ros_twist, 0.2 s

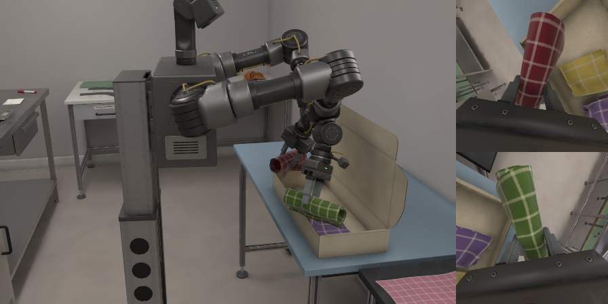R 408 -181 175, -28 -33 -90, -62 -65 44, 45. L 409 174 176, -28 34 -90, 65 -63 -44, 45. Base. Camera 86 -1396 776, 6 94 -34, 100 -7 -1

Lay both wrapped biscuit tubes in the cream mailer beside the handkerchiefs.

right_twist: {linear: {x: 0.000, y: 0.000, z: 0.000}, angular: {x: 0.00, y: 0.00, z: 0.00}}
right_gripper: {position: 0.040}
left_twist: {linear: {x: 0.000, y: 0.000, z: 0.000}, angular: {x: 0.00, y: 0.00, z: 0.00}}
left_gripper: {position: 0.040}
cmd_vel: {linear: {x: 0.000, y: 0.000}, angular: {z: 0.18}}
